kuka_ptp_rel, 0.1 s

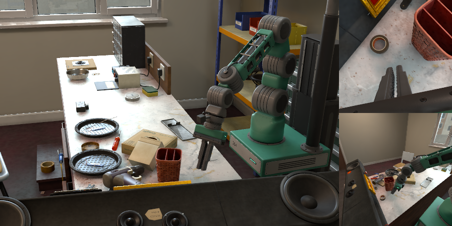R joints -24 -15 24 120 -4 28 166, 443 195 69, 32 21 -92, 65 -76 5, 8. Torso joints 408. Camera 1007 1463 830, -30 -88 -37, -95 32 1

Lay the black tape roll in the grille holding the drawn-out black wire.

PTP_REL {A1 -0.76, A2 1.88, A3 0.00, A4 -2.01, A5 -0.45, A6 0.12, A7 -0.81}
GRIP(47.6)
